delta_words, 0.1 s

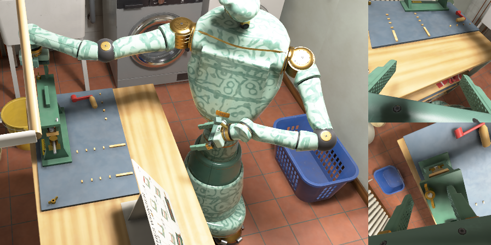R -491 1275 1462, 0 100 1, 99 -1 16, 59. L 177 1349 1237, -81 53 25, 29 -1 96, 110. Base. Camera 1532, 7 71 70, 100 -9 0

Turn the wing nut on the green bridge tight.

R down 7 ccw 5 close 40 L right 0 B500500500
